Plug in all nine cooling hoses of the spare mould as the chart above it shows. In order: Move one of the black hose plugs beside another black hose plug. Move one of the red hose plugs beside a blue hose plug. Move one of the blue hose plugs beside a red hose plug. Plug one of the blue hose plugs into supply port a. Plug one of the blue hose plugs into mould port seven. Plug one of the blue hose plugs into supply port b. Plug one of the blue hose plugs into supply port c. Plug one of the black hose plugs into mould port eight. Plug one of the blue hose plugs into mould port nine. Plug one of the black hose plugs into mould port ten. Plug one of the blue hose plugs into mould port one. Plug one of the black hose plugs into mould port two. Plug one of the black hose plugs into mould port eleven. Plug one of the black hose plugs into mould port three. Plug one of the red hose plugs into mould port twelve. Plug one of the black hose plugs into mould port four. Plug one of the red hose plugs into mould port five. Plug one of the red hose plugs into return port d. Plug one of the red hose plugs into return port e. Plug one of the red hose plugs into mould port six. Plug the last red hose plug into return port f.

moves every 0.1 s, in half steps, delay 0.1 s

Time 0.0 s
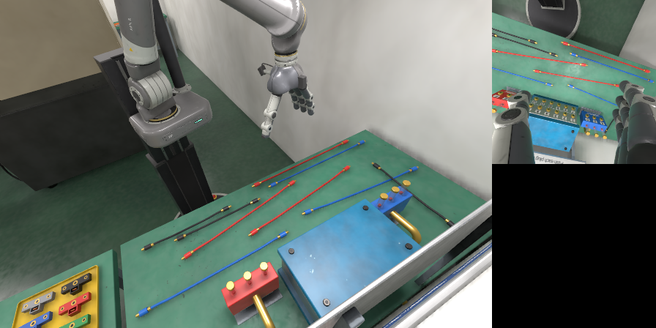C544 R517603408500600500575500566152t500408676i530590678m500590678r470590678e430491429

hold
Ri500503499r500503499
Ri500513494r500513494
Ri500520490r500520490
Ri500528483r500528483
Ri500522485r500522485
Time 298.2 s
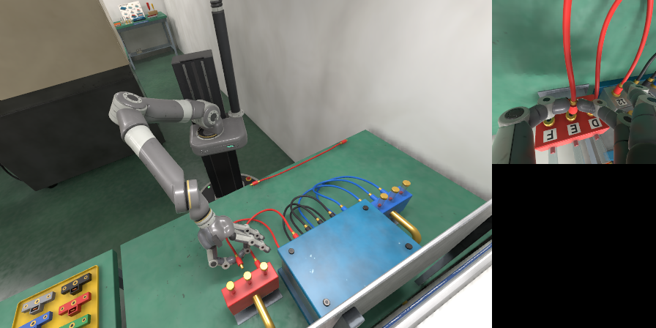C544 R469680328541586470587474543010t500481657i530595676m500515660r470595676e384589424

R499502498t500514492i500498501m500477485
Rt500511494i500495502m500481489r500496502
R500500500t500507496m500487492
R500500500i500499501r500499501
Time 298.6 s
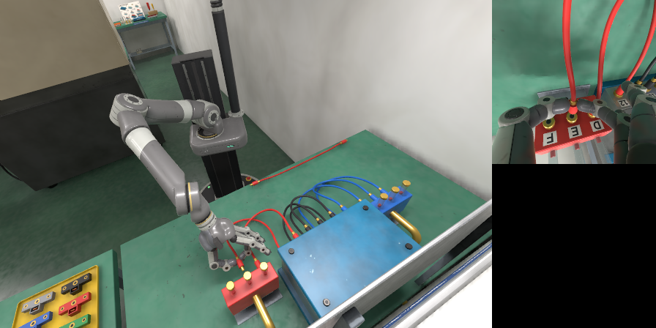C544 R469681328541586470587474543010t500481657i530592677m500515660r470592677e384590423

Ri500502500r500501499
R502498493503500501500
R507494481505502503500i500502499m500487493r500502499
R511498474505502503500
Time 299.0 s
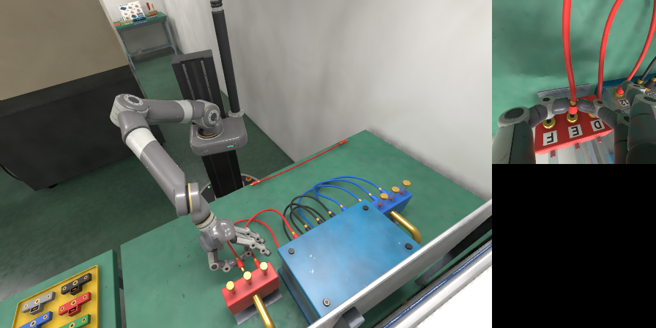C544 R469681326540587471587474542011t500481657i530593677m500515660r470592677e385591423

R510504480503500501500
R508504485500498500500
R504500486498494501500
R501498491498494501500
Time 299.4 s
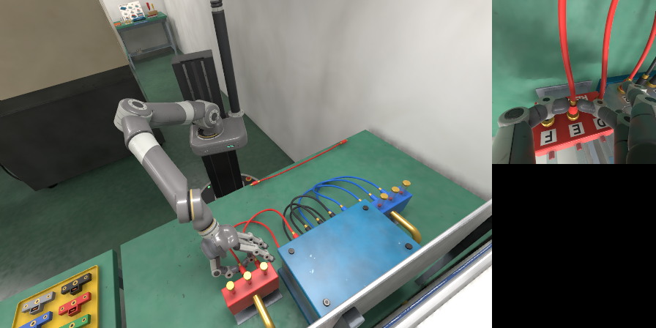C544 R471681322540588472587474542011t500481657i530594676m500515660r470594676e388593419

Rt500509496m500484491r500501500
Rt500511494m500481488
R501500496500500500500t500513493m500478486
Rt500515492m500476484
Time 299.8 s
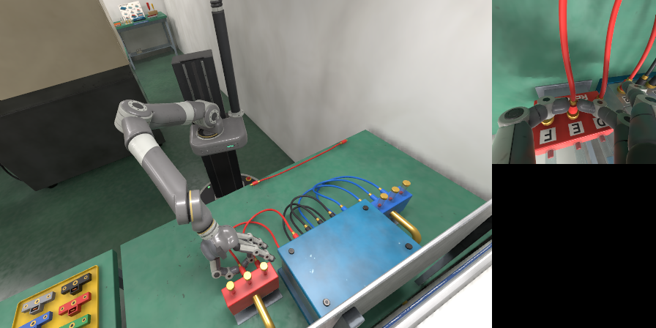C544 R471681322540587473586474544011t500481657i530594676m500515660r470595676e388594418

Rt500516491m500473482
R503500495500498500500t500517490m500472481
R503500491499494498500
R507500487499494498500
R508500487
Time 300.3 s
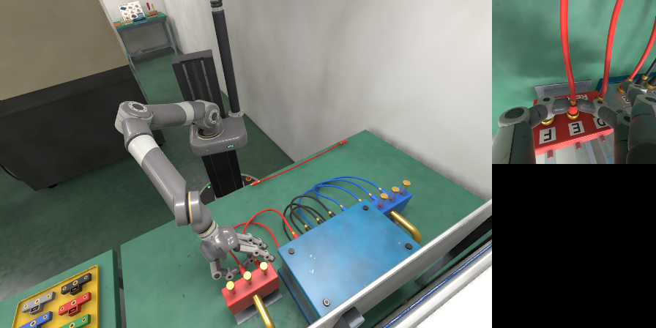C544 R472681321541587474585474546010t500481657i530594676m500515660r470595676e388595417

R511500482
R512502479498500501500
R510502480
hold
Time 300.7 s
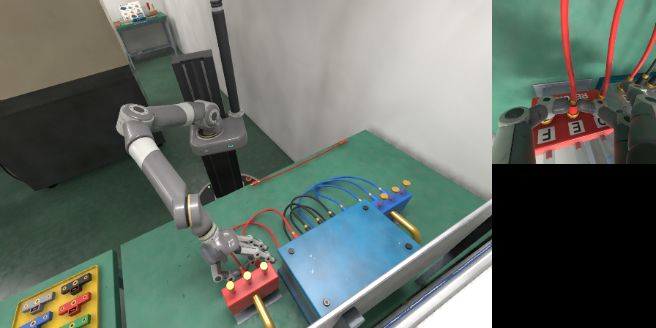C544 R472681320542587474584474547010t500481657i530594676m500515660r470595676e390597416

R509500482
hold
hold
R504500492
R500500500t500513493m500478487
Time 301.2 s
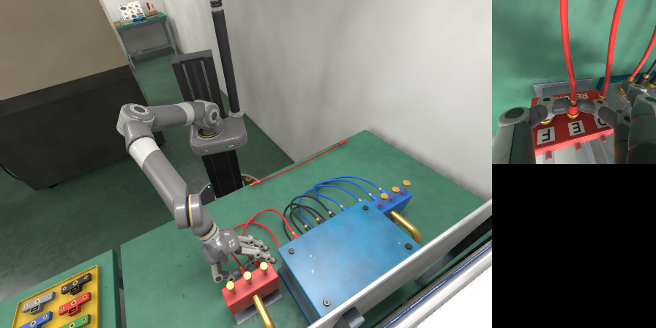C544 R473682320541587474585474547010t500481657i530594676m500515659r470595676e390597416

R500500500500498500500t500504498m500492497
R500500500t500499500m500501500
Rt500498500m500502500
Rt500497500m500503500
